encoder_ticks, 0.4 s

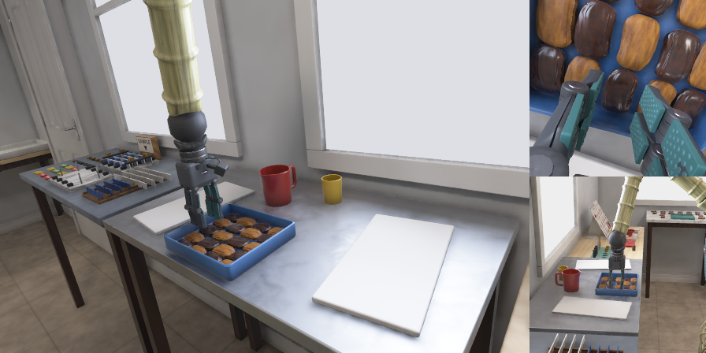R joints 132 5 24 119 -53 -26 -27, 618 -55 53, 1 1 -100, -100 -1 -2, 39. Torso joints 712. Base. Camera 194 -710 391, 67 68 -32, 68 -73 -12
3554,2104,2320,3397,1444,1756,1738,39,712,0,0,2048

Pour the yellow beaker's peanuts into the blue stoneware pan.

3631,2046,2232,3437,1276,1867,1716,82,712,0,0,2048
